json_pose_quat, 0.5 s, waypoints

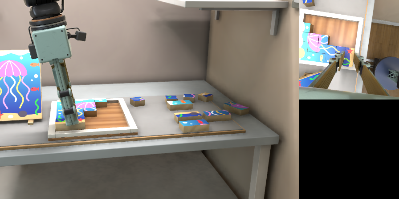R 673 -238 811, 1 -18 -98, -100 -1 0, 38. Base. Camera -298 -250 1164, 93 -20 -31, -20 -98 2
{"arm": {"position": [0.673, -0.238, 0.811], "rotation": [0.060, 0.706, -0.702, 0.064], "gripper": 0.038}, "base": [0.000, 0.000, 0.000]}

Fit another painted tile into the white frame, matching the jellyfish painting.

{"arm": {"position": [0.672, -0.239, 0.807], "rotation": [0.061, 0.707, -0.702, 0.060], "gripper": 0.053}}
